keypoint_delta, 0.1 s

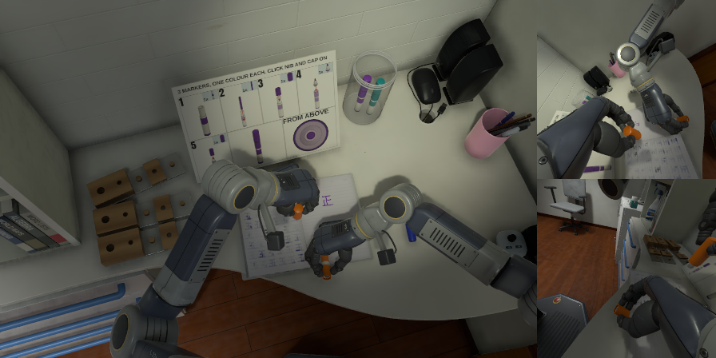R 137 1081 247, -4 92 -38, -100 0 9, 13, tips 15 32 124, 24 60 125, 6 61 125, -10 42 56, -22 42 51. L 67 936 332, 5 100 -1, -89 4 -45, 11, tips 14 -34 124, 24 -59 126, 6 -59 125, -10 -43 56, -22 -41 51. Base. Camera 1132, 1 92 39, 100 -1 0

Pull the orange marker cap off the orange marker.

R505498513470492483496492486t501512497i499494498m500495498r500500500l500500500 L500499500509500505490501495t502488496i498510496m500503499r499500500l500500500 B500500500
